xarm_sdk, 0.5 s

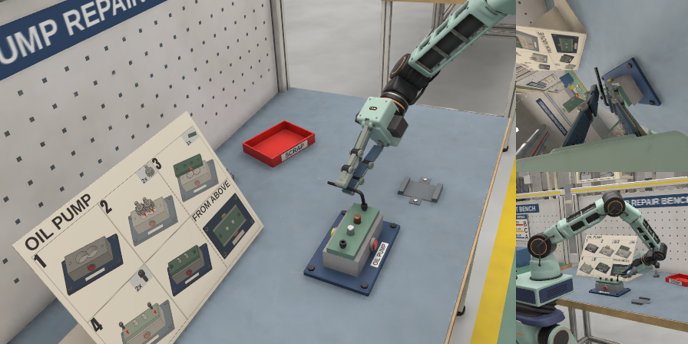R 488 -128 103, 18 84 -51, -33 -44 -84, 18. Base. Camera 194 620 702, 47 -68 -57, -86 -50 -11
arm.set_servo_cartesian([488.2, -128.1, 102.8, -121.4, 11.4, -18.8])
arm.set_gripper_position(108)
base.move(0.0, 0.0, 0.0)

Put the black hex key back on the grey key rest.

arm.set_servo_cartesian([488.1, -128.1, 102.8, -121.4, 11.4, -18.8])
arm.set_gripper_position(0)
